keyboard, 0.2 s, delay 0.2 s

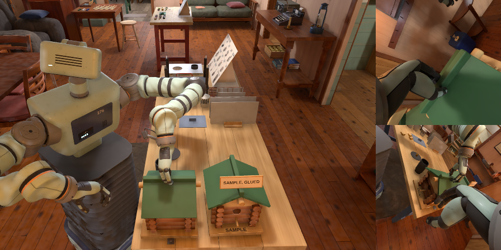R -266 605 460, 0 100 0, 81 0 59, 33, tips 13 17 104, 18 62 105, 3 62 105. L -64 636 590, 19 98 -3, 2 2 100, 11, tips 12 -28 104, 17 -51 105, 3 -51 105. Base. Camera 836, 0 58 82, 100 0 0

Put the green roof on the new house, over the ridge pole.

L> z5 thumb 0 2 0 index 0 -2 0 middle 0 -2 0
